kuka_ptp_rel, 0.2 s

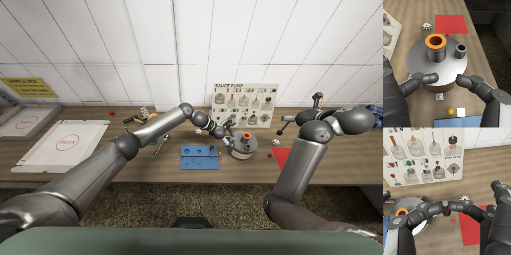R joints 19 9 21 128 46 -109 31, 546 -445 1147, 72 -7 -69, -6 -100 4, 4, tips 0 -14 129, 23 78 145, 0 8 131, -23 78 145. L joints 56 6 -64 69 -56 3 127, 536 -222 999, -9 -83 -56, -99 11 -1, 25, tips 0 22 129, 23 -97 134, 0 -21 131, -23 -97 134. Torso joints 837. Base. Camera 133 -1 1560, 65 1 -76, 1 -100 0

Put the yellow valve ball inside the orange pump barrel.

R: PTP_REL {A1 1.16, A2 0.22, A3 2.81, A4 -1.66, A5 0.33, A6 -0.18, A7 -1.95}
R: GRIP(0.0)
L: PTP_REL {A1 1.19, A2 0.84, A3 -1.62, A4 3.62, A5 -2.96, A6 -7.45, A7 4.84}
L: GRIP(25.4)
